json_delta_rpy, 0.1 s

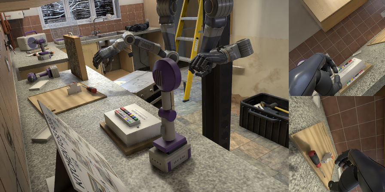R 513 -310 1061, 30 -54 -79, 95 23 20, 50, tips 15 14 124, 21 79 125, 4 80 125, -13 80 122, -28 82 109. L 318 310 1091, 62 -16 -77, -74 20 -64, 0, tips 18 -37 106, 19 -57 108, 6 -43 74, -10 -40 66, -21 -39 59. Base. Camera 939 1058 1402, -42 -83 -37, -87 49 -10

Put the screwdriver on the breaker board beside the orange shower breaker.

{"right": {"position": {"x": -22.9, "y": -0.5, "z": 4.1}, "rotation": {"roll": 4.2, "pitch": -2.5, "yaw": 2.2}}}
